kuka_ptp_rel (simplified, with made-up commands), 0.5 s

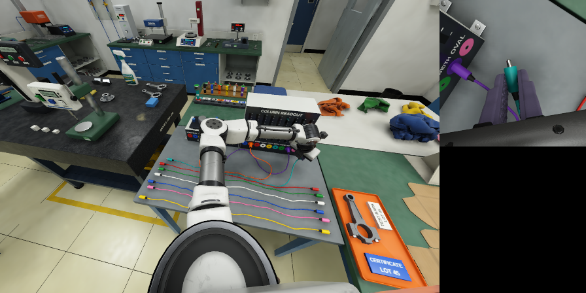R joints -4 87 97 96 -71 -63 -38, 670 -450 101, 22 -36 -91, -86 -52 -1, 13. Torso joints 690. Base. Camera 249 -6 680, 67 -5 -74, -8 -100 0

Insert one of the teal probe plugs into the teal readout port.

PTP_REL {A1 -7.02, A2 1.22, A3 0.88, A4 6.26, A5 5.56, A6 -5.72, A7 -20.30}
GRIP(0.0)
SET_torso({t1 -3.1})
